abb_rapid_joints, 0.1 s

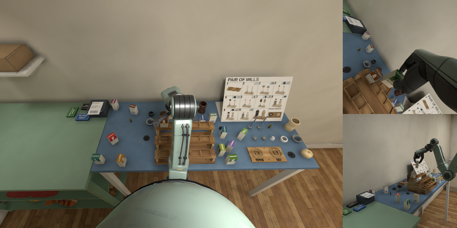R joints 1 19 140 10 -109 -23, 574 37 314, 29 -13 -95, 87 44 21, 13, tips 20 34 148, 21 78 150, 8 54 75, -13 52 68. Torso joints 722. Base. Head 5 50. Camera 107 6 837, 64 5 -77, 8 -100 0
MoveAbsJ [0.6,19.2,140.3,10.1,-108.8,-22.8], vmax, fine, tool0;
g_MoveTo 13.0;
Set_thumb [19.8,33.8,148.3];
Set_index [20.6,77.7,150.1];
Set_middle [8.3,54.2,75.5];
Set_ring [-13.4,52.2,67.6];
Set_torso [721.7];
Set_base [0.0,0.0,0.0];
Set_head [4.6,50.3];

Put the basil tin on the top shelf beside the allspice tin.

MoveAbsJ [-3.8,20.3,138.8,-1.7,-108.1,-18.1], vmax, fine, tool0;
g_MoveTo 0.0;
Set_thumb [20.8,43.7,145.3];
Set_index [21.6,67.6,147.1];
Set_middle [8.3,54.2,75.4];
Set_ring [-13.4,52.3,67.7];
